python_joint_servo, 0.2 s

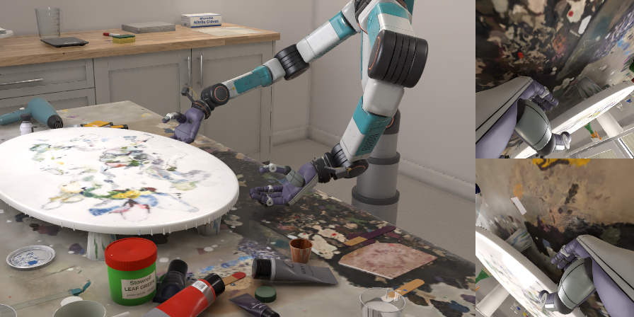R joints 52 19 -73 72 -105 20 -34, 629 111 80, 43 89 14, 19 6 -98, 52, tips 15 14 122, 21 81 123, 4 81 122, -12 82 119, -27 83 106. L joints -49 85 -25 123 -60 -72 -37, 291 459 79, 90 32 29, -29 -5 96, 52, tips 15 -14 122, 21 -81 123, 4 -81 123, -12 -82 120, -28 -83 106. Torso joints 404. Camera 118 1743 593, 16 -93 -33, -98 -18 1
right.servo_j([0.915, 0.334, -1.275, 1.251, -1.833, 0.341, -0.600])
right.gripper.move(0.052)
right.move_thumb(0.015, 0.014, 0.122)
right.move_index(0.021, 0.081, 0.123)
right.move_middle(0.004, 0.081, 0.122)
right.move_ring(-0.012, 0.082, 0.119)
right.move_little(-0.027, 0.083, 0.106)
left.servo_j([-0.859, 1.476, -0.431, 2.149, -1.039, -1.256, -0.653])
left.gripper.move(0.052)
left.move_thumb(0.015, -0.014, 0.122)
left.move_index(0.021, -0.081, 0.123)
left.move_middle(0.004, -0.081, 0.123)
left.move_ring(-0.012, -0.082, 0.120)
left.move_little(-0.028, -0.083, 0.106)
torso.move(0.404)

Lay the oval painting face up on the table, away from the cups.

right.servo_j([0.884, 0.321, -1.250, 1.242, -1.838, 0.307, -0.551])
right.move_middle(0.004, 0.081, 0.123)
left.servo_j([-0.873, 1.558, -0.439, 2.174, -0.952, -1.252, -0.738])
left.move_index(0.021, -0.080, 0.123)
left.move_ring(-0.012, -0.083, 0.120)
left.move_little(-0.028, -0.083, 0.107)
